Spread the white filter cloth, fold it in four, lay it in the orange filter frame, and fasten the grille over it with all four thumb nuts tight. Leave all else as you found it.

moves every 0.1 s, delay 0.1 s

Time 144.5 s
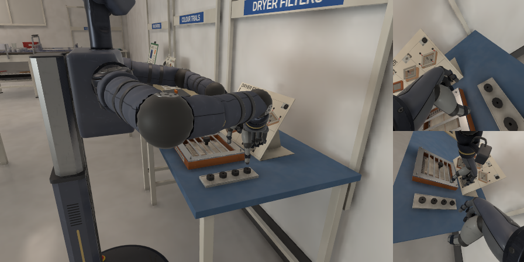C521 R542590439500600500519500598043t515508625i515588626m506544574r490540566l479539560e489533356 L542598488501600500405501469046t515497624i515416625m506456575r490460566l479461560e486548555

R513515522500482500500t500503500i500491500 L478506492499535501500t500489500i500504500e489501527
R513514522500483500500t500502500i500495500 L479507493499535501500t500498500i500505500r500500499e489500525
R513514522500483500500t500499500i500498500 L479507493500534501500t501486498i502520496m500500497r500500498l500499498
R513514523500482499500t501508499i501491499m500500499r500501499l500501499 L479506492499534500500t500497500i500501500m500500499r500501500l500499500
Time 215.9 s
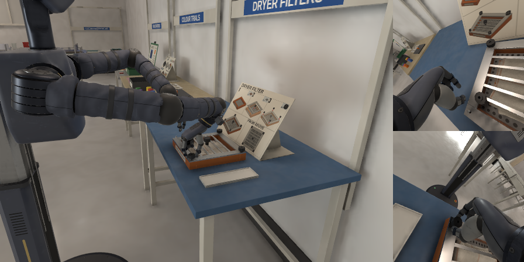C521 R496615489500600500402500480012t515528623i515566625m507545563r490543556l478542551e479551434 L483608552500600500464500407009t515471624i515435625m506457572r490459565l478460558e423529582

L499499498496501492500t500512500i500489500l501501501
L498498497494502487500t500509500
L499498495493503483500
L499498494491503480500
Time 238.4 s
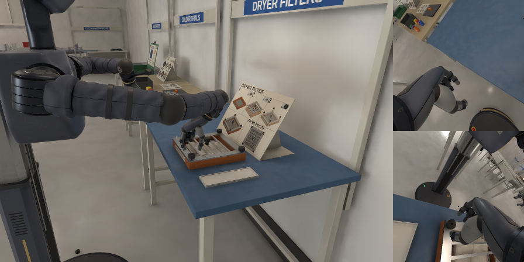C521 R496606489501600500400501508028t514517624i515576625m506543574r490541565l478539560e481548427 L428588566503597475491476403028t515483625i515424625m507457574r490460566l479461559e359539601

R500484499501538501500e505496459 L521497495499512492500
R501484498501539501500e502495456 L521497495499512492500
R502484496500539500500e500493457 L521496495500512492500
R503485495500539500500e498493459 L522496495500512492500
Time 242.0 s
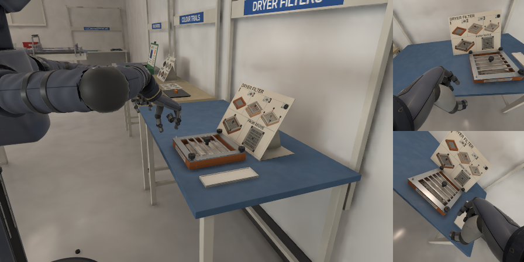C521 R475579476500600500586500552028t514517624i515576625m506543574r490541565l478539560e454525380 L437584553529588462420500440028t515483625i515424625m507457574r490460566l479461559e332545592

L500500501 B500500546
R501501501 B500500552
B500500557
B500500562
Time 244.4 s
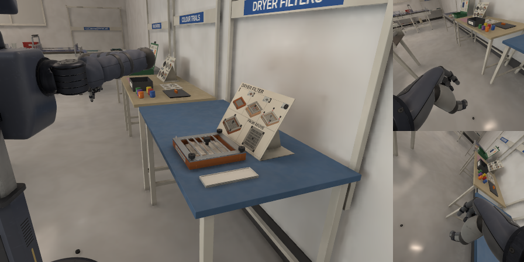C521 R363579587500600500480500598028t514517624i515576625m506543574r490541565l478539560e446525535 L277584576546588514530500404028t515483625i515424625m507457574r490460566l479461559e205545491

B500500524
B500500517
R501500499 L502500501 B500500509
hold
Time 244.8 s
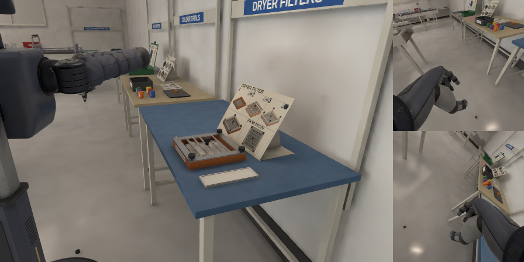C521 R354579588500600500474500596028t515517624i515576625m506543574r490541565l478539560e439525543 L269584572545588518536500407028t515483625i515424625m507457574r490460566l479461559e203545480

L501499500
hold
R500500500
hold
hold
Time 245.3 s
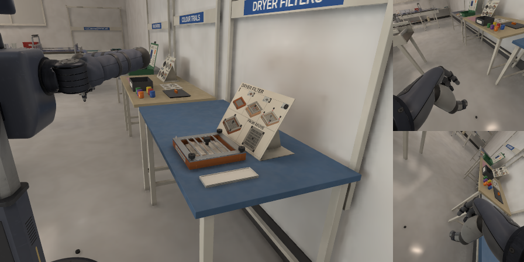C521 R354579588500600500474500596028t514517624i515576625m506543574r490541565l478539560e439525543 L270584572545588518536500407028t515483625i515424625m507457574r490460566l479461559e203545480

R500506500500501500500 L503507502501500499500
R500512500 L507516503501500497500
R500519501500502500500 L511525505501500496500
R499523502500503500500 L513531507502500495500
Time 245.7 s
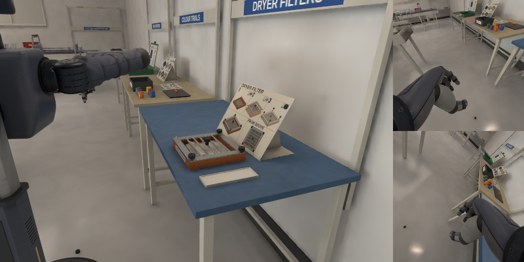C521 R354582588500600500474500597028t514517624i515576625m506543574r490541565l478539560e439526543 L271588572547587518536500407028t515483625i515424625m507457574r490460566l479461559e203547480

R499527502500504500500 L515535508503500494500
R500529501500504500500 L517537508503500493500
R500529501500504500500e495512504 L517538508503500493500
R499529501500504500500 L516539508503500493500
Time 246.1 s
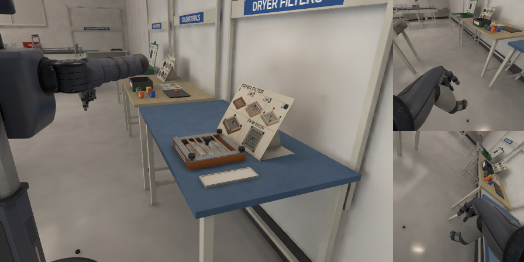C521 R354594589500600500480500598027t514517624i515576625m506543574r490541565l478539560e437533545 L278603576554581521536500407028t515483625i515424625m507457574r490460566l479461559e206556484

R499529502500504500500 L516539508503499493500
R499529501500504500500 L517539508502499494500e515529506
R499529501501504500500 L517538508502500494500
R500529501501504500500 L516538508503500493500
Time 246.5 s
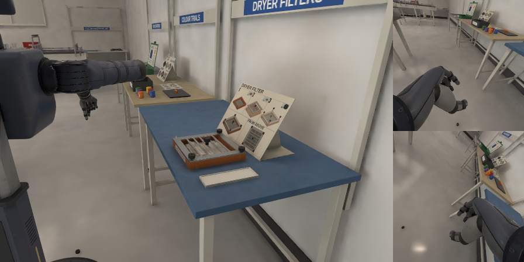C521 R353607589500600500486500599027t514517624i515576625m506543574r490541565l478539560e434539546 L286620580562574524536500407028t515483625i515424625m507457574r490460566l479461559e211569487

R500528501500504500500 L515536507503499494500
R499525501500503500500 L514532507503499495500
R500520501500502500500e494509501 L511526506502500495500
R500514501500502500500 L508519504501500496500
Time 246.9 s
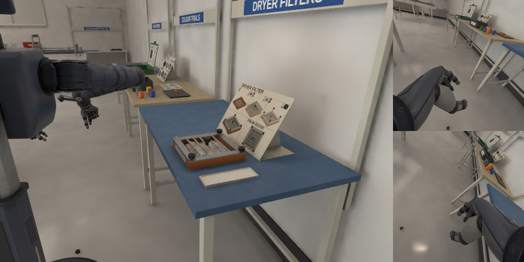C521 R353619590500600500491500600027t514517624i515576625m506543574r490541565l478539560e431547547 L293635583569567527536500407028t515483625i515424625m507457574r490460566l479461559e220583487

R500507501 L504510501
R500502499 L501503500
hold
hold
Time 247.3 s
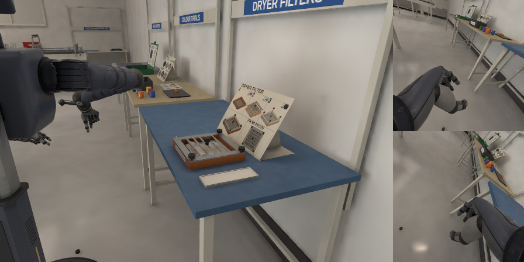C521 R353623590500600500493500600028t514517624i515576625m506543574r490541565l478539560e430548547 L295641584572564527536499407028t515483625i515424625m507457574r490460566l479461559e224587486

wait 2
R500500500 L500500500
R500503500e500503500 L500503500e499503500
R500506500e500506500 L500506500e499506500
R500509500e500509500 L500509500e499509500
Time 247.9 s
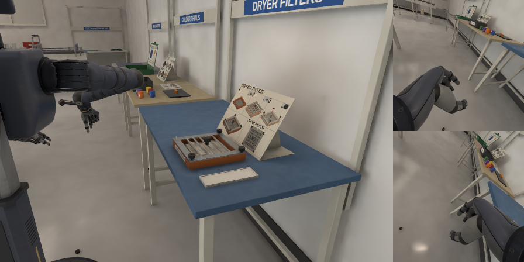C521 R353623590500600500493500600028t514517624i515576625m506543574r490541565l478539560e430549547 L295641584571564527536500407028t515483625i515424625m507457574r490460566l479461559e224588487

R500512500e500512500 L500512500e499512500
R500516500e500516500 L500516500e500516500
R500518500e500519500 L500518500e500519500
R500521500e500521500 L500521500e500521500
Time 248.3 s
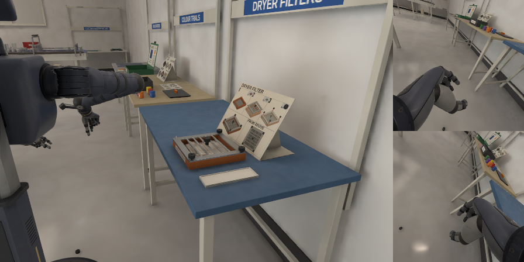C521 R353629590500600500493500600028t514517624i515576625m506543574r490541565l478539560e430554547 L295647584571565527536500407028t515483625i515424625m507457574r490460566l479461559e224593487

R500524500e500523500 L500523500e501522499
R500525500e499523500 L500525500e502523499
R500523500e500522500 L500523499e501522499
R500521500e500521500 L500521499e500521500
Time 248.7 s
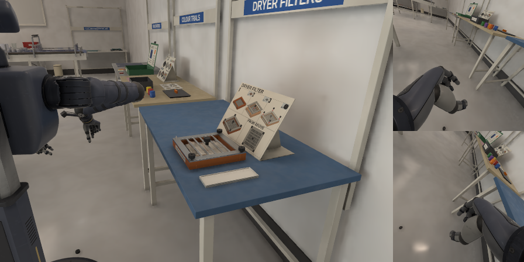C521 R353639590500600500493500600028t514517624i515576625m506543574r490541565l478539560e429564547 L295657584571565527536500407028t515483625i515424625m507457574r490460566l479461559e225603487

R500520500e501520500 L500520500e500520500
R500520500e501520500 L500520500e500520500
R500520500e501520500 L500520500e500520500
R500520500e500520500 L500521500e500521500
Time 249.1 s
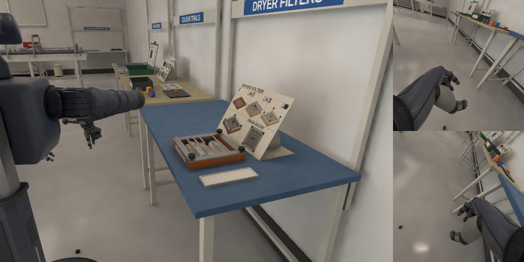C521 R353649590500600500493500600028t514517624i515576625m506543574r490541565l478539560e429574547 L295667584571564527536500407028t515483625i515424625m507457574r490460566l479461559e225612486

R500521499e500521500 L500521500e500521500
R500520499e501520500 L501519500e500520500
R500518500e501519500 L500518500e500519500
R500518500e501519500 L500518500e500519500
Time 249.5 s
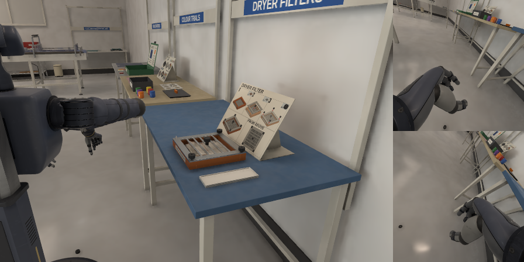C521 R353658590500600500493500600028t514517624i515576625m506543574r490541565l478539560e429583547 L295676584571565527536500407028t515483625i515424625m507457574r490460566l479461559e225622486

R500521500e500520500 L500521499e500520500
R500521500e500520500 L500521500e500520500
R500519500e501520500 L500519500e500520500
R500518500e501519500 L500518500e500520500
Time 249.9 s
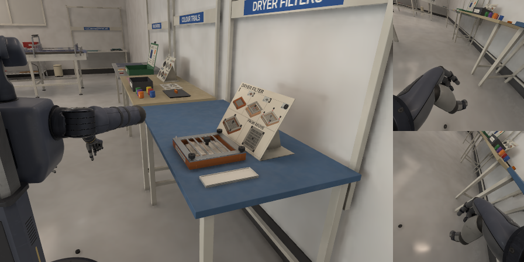C521 R353666590500600500493500600028t514517624i515576625m506543574r490541565l478539560e429592547 L295684584571565527536500407028t515483625i515424625m507457574r490460566l479461559e225630486

R500521500e500520500 L500521500e500520500
R500521500e500520500 L500521500e500520500
R500520500e501520500 L500520500e500520500
R500519500e501520500 L500519500e500520500
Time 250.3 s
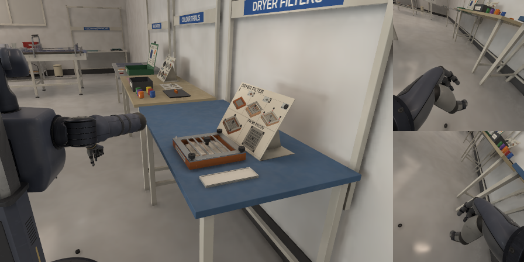C521 R353676590500600500493500600028t514517624i515576625m506543574r490541565l478539560e429601547 L295694584571564527536500407028t515483625i515424625m507457574r490460566l479461559e225639487

R500518500e501519500 L500518500e499520500
R500520500e501520500 L500520500e500521500
R500522500e501521500 L500522500e500521500
R500522500e500522500 L500522499e501521500
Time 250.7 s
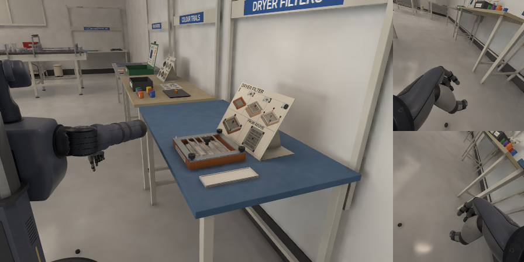C521 R353685590500600500493500600028t514517624i515576625m506543574r490541565l478539560e429610547 L295703584571565527536500407028t515483625i515424625m507457574r490460566l479461559e225648486

R500520500e501520500 L500520500e500520500
R500520500e501520500 L500520500e500520500
R500520500e501520500 L500520500e500520500
R500520500e501520500 L500520500e500520500
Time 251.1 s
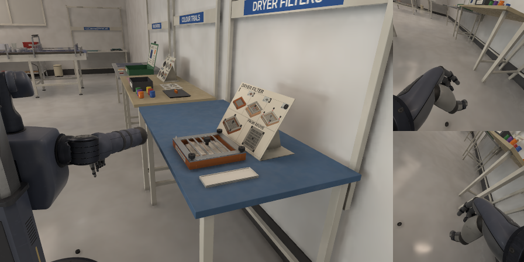C521 R353694590500600500493500600028t514517624i515576625m506543574r490541565l478539560e429619547 L295712584571564527536500407028t515483625i515424625m507457574r490460566l479461559e225658486

R500519500e501520500 L500520500e500520500
R500519500e501519500 L500519500e500520500
R500520499e501519500 L500519500e500520500
R500520499e501520500 L500520500e500520500
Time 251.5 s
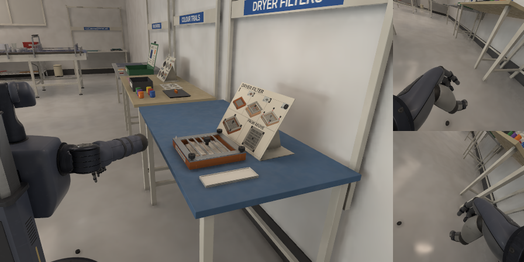C521 R353703590500600500493500600028t514517624i515576625m506543574r490541565l478539560e429628547 L295721584571564527536500407028t515483625i515424625m507457574r490460566l479461559e225667486

R500520500e500520500 L500520500e500520500
R500520500e500520500 L500520500e500520500
R500520500e500520500 L500520500e500520500
R500520500e501520500 L500520499e500520500
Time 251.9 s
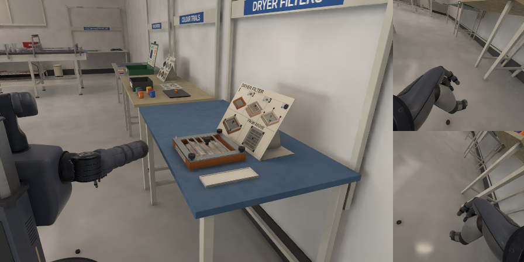C521 R353712590500600500493500600028t514517624i515576625m506543574r490541565l478539560e429637547 L295730584571564527536500407028t515483625i515424625m507457574r490460566l479461559e225676486

R500518500e501519500 L500518499e499519500
R500515500e501517500 L500515500e498518501
R500512500e501514500 L500511500e498515501
R500509500e501510500 L500509500e499510501
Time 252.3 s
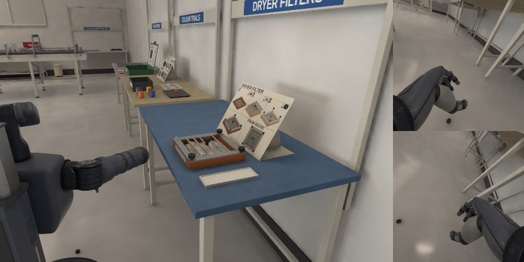C521 R353720590500600500493500600028t514517624i515576625m506543574r490541565l478539560e429645547 L295738584571564527536500407028t515483625i515424625m507457574r490460566l479461559e224684487

R500505500 L500506500e500506501
Le501503500
hold
hold
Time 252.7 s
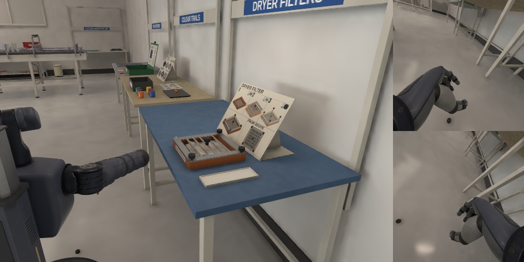C521 R353722590500600500493500600028t514517624i515576625m506543574r490541565l478539560e430648547 L295740584571565527536500407028t515483625i515424625m507457574r490460566l479461559e224687487

hold
R500502500 L500501500
R500505500e500504500 L500504500e500504501
R500508500e501508500 L500508500e500508501
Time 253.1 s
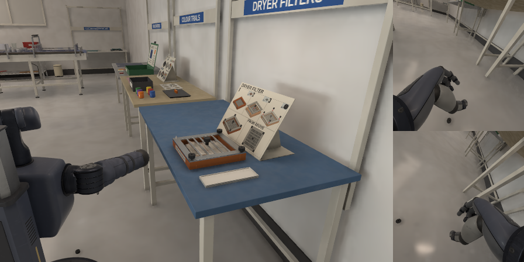C521 R353723590500600500493500600028t514517624i515576625m506543574r490541565l478539560e430648547 L295741584571564527536500407028t515483625i515424625m507457574r490460566l479461559e224687486

R500512500e501512500 L500512500e500512500
R500516500e501516500 L500516500e500516500
R500520500e500520500 L500520500e501520500
R500523500e500522500 L500523500e502522500
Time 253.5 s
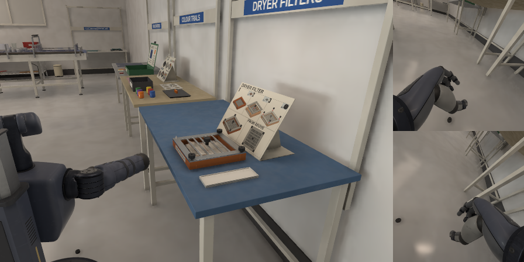C521 R353729590500600500493500600028t514517624i515576625m506543574r490541565l478539560e430654547 L295747584571565527536500407028t515483625i515424625m507457574r490460566l479461559e224692487

R500525500e500523499 L500525500e503523499
R500523500e500521500 L500522500e502521500
R500519500e500519500 L500519500e500519500
R500518500e501519500 L500519500e500519500
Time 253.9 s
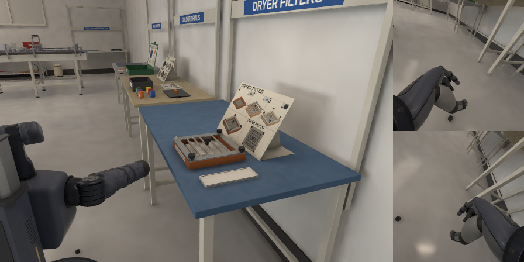C521 R353740590500600500493500600028t514517624i515576625m506543574r490541565l478539560e429663547 L295757584571564527536500407028t515483625i515424625m507457574r490460566l479461559e225702486

R500518500e501519500 L500519500e500519500
R500519500e501519500 L500519500e500520500
R500519500e501519500 L500519500e499520500
R500520500e501520500 L500520500e499520500
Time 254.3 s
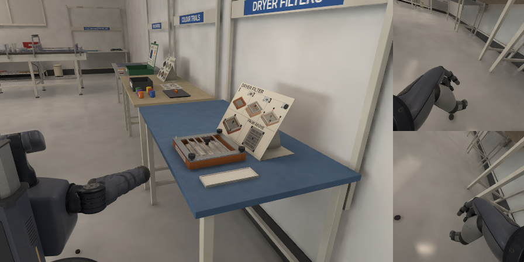C521 R353748590500600500493500600028t514517624i515576625m506543574r490541565l478539560e429672547 L295766584571564527536500407028t515483625i515424625m507457574r490460566l479461559e225711486

R501521500e500521500 L500521500e500521500
R500522500e500521500 L500522500e501522500
R500521500e500521500 L500521500e500521500
R500521500e500521500 L500520500e500521500
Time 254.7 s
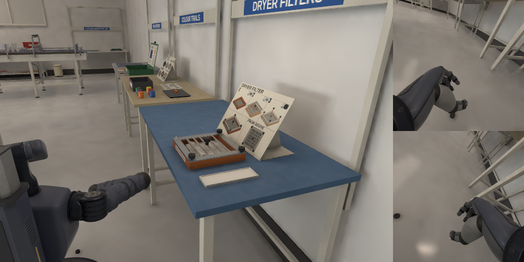C521 R353758590500600500493500600028t514517624i515576625m506543574r490541565l478539560e429681547 L295776584571564527536500407028t515483625i515424625m507457574r490460566l479461559e225720486

R500520500e501520500 L500519500e499520500
R500520500e500521500 L500520500e500520500
R500519500e501520500 L500520500e500520500
R500520500e501520500 L501520499e500520500
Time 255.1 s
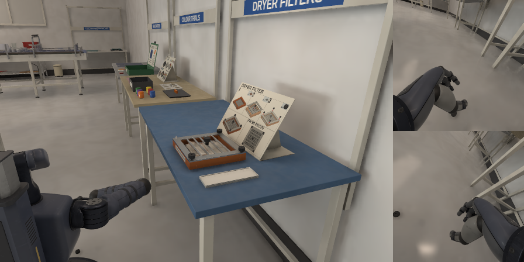C521 R353767590500600500493500600028t514517624i515576625m506543574r490541565l478539560e429691547 L295784584571565527536500407028t515483625i515424625m507457574r490460566l479461559e225729486

R500520500e500520500 L500520500e500520500
R500520500e500520500 L500520500e500520500
R500521500e500520500 L500521500e500521500
R500521500e500521500 L500521500e500521500
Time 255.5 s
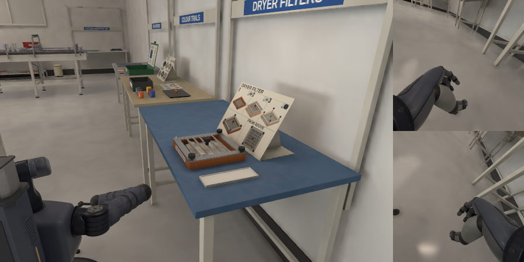C521 R353776590500600500493500600028t514517624i515576625m506543574r490541565l478539560e429700547 L295794584571565527536500407028t515483625i515424625m507457574r490460566l479461559e225738486

R500520500e500521500 L500520500e500521500
R500520500e501520500 L500520500e500520500
R500520500e500520500 L500520500e500520500
R500520500e500520500 L500520500e500520500
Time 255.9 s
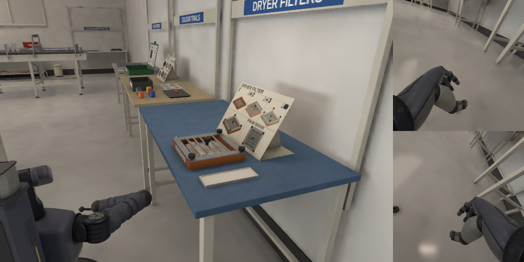C521 R353785590500600500493500600028t514517624i515576625m506543574r490541565l478539560e429709547 L295803584571565527536500407028t515483625i515424625m507457574r490460566l479461559e225747486

R500517500e501519500 L500517500e499519500
R500513500e501516500 L500513500e497517501
R500509500e501510500 L500509500e498511501
R500505500 L500505500e500505500
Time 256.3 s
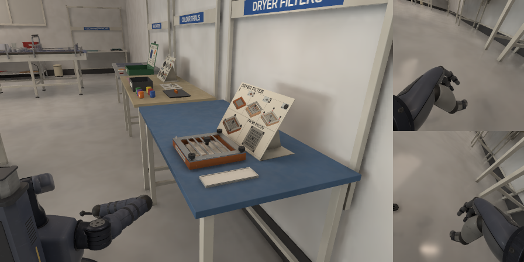C521 R353792590500600500493500600027t514517624i515576625m506543574r490541565l478539560e430717547 L295810584571564527536500407028t515483625i515424625m507457574r490460566l479461559e224756487

Le500501500
hold
hold
hold
L502506500500498500500
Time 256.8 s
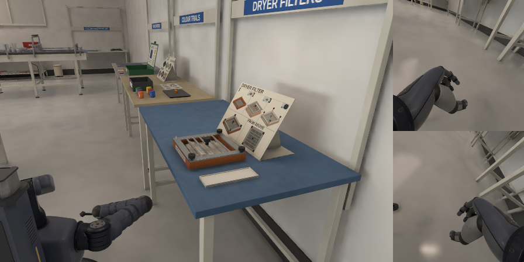C521 R353793590500600500493500600028t514517624i515576625m506543574r490541565l478539560e430718547 L295810584571564527536500407028t515483625i515424625m507457574r490460566l479461559e224757487

L503511500500495500500
L504517499500493500500
L506520500501491500500
L507523500501489500500
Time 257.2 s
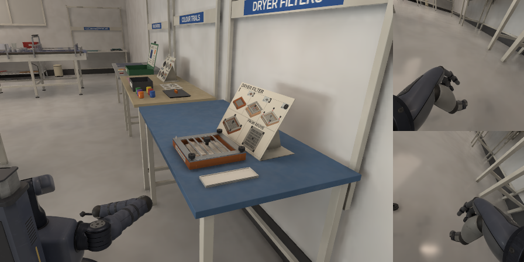C521 R353793590500600500493500600028t514517624i515576625m506543574r490541565l478539560e430718547 L296815584570564532542500409028t515483625i515424625m507457574r490460566l479461559e228763484

L507525499500489500500e533527485
L507525499500489500500e533523487
L507522500500490500500e534521488
L505518500500492500500
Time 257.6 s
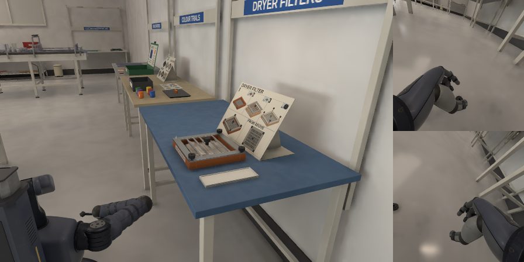C521 R353793590500600500493500600028t514517624i515576625m506543574r490541565l478539560e430718547 L299825585564564543556500417028t515483625i515424625m507457574r490460566l479461559e242774477

L503513499500494501500
L502506499
hold
hold
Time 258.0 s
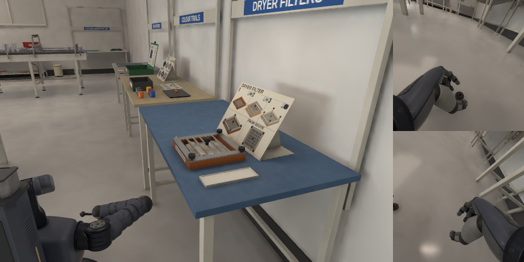C521 R353793590500600500493500600028t514517624i515576625m506543574r490541565l478539560e430718547 L301831585559565548563500422028t515483625i515424625m507457574r490460566l479461559e252780474

hold
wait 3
L501504502
L501509503
L502513503
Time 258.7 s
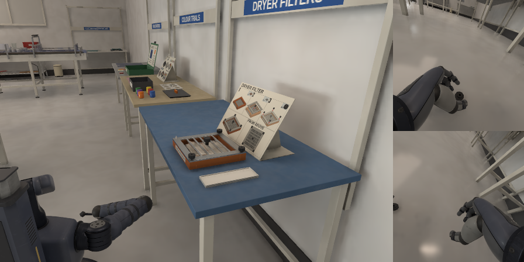C521 R353793590500600500493500600028t514517624i515576625m506543574r490541565l478539560e430718547 L301832585559565548563500422028t515483625i515424625m507457574r490460566l479461559e253780474

L502515504
L501514504
L501513503
L501511501
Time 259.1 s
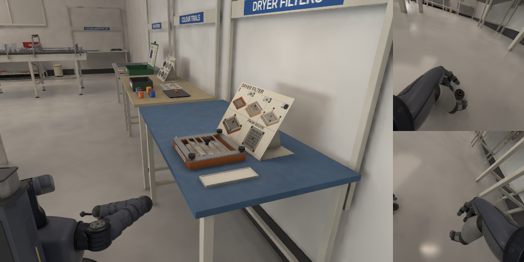C521 R353793590500600500493500600028t514517624i515576625m506543574r490541565l478539560e430718547 L302838587559565548563500422028t515483625i515424625m507457574r490460566l479461559e258781475

L500508500
L500506500e502500501
L500505500e500499502
Le500500501
